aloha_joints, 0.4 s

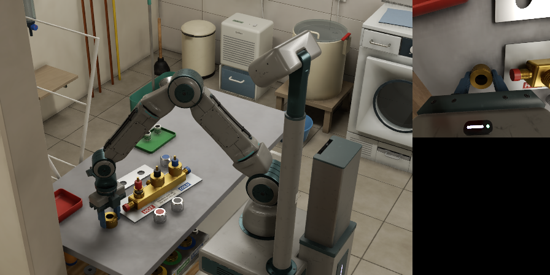R joints -14 37 19 106 -18 41 53, 497 241 19, -1 0 -100, -17 -98 0, 47. Torso joints 512. Base. Camera -638 1404 1387, 46 -70 -55, -84 -55 0
[-0.243, 0.643, 0.340, 1.844, -0.306, 0.714, 0.929, 0.43, 0.512, 0.000, 0.000, 0.000]

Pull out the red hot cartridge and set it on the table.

[-0.237, 0.620, 0.349, 1.840, -0.295, 0.740, 0.920, 0.55, 0.512, 0.000, 0.000, 0.000]
